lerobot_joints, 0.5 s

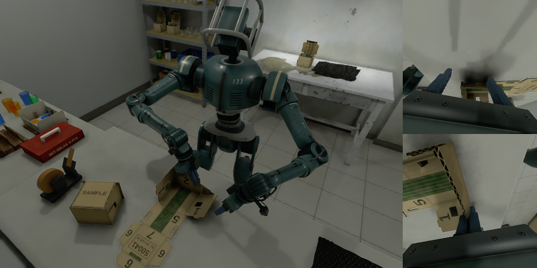R joints 81 20 -87 90 88 -69 -18, 473 38 72, 3 37 -93, -100 7 0, 3. L joints 57 41 -54 84 91 -86 -76, 511 176 54, -5 -49 -87, 95 -31 11, 81. Torso joints 492. Base. Camera 1003 312 782, -71 -34 -62, -43 90 0
{"right_j1.pos": 80.9, "right_j2.pos": 19.7, "right_j3.pos": -86.9, "right_j4.pos": 89.7, "right_j5.pos": 87.8, "right_j6.pos": -68.8, "right_j7.pos": -17.7, "right_grip.pos": 2, "left_j1.pos": 57.4, "left_j2.pos": 41.2, "left_j3.pos": -53.5, "left_j4.pos": 83.5, "left_j5.pos": 90.7, "left_j6.pos": -86.3, "left_j7.pos": -75.9, "left_grip.pos": 74, "t1.pos": 492.4, "forward.pos": 0.0, "left.pos": 0.0, "turn_left.pos": 0.0}

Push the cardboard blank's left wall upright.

{"right_j1.pos": 80.8, "right_j2.pos": 19.7, "right_j3.pos": -86.9, "right_j4.pos": 89.5, "right_j5.pos": 88.1, "right_j6.pos": -68.9, "right_j7.pos": -18.0, "right_grip.pos": 0, "left_j1.pos": 59.4, "left_j2.pos": 35.9, "left_j3.pos": -54.4, "left_j4.pos": 85.1, "left_j5.pos": 88.3, "left_j6.pos": -85.6, "left_j7.pos": -69.0, "left_grip.pos": 74, "t1.pos": 492.3, "forward.pos": 0.0, "left.pos": -0.1, "turn_left.pos": 0.0}
